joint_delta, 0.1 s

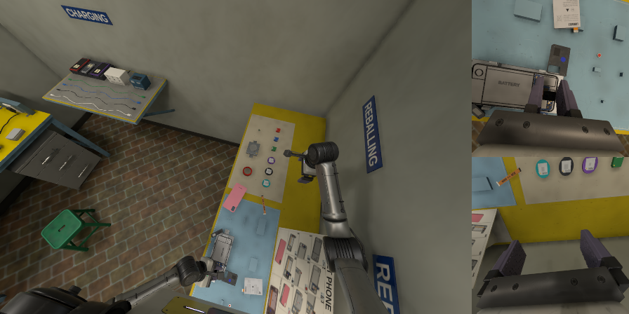R joints 28 16 -20 90 25 -110 109, 537 -224 1140, 1 1 -100, 100 3 1, 94. L joints -31 29 -44 108 30 -44 119, 51 64 927, -4 -58 -81, -100 6 1, 24. Torso joints 670. Base. Camera 221 13 1799, 43 10 -90, 22 -98 0

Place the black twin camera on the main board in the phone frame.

L507485497477497505495498 B500500500
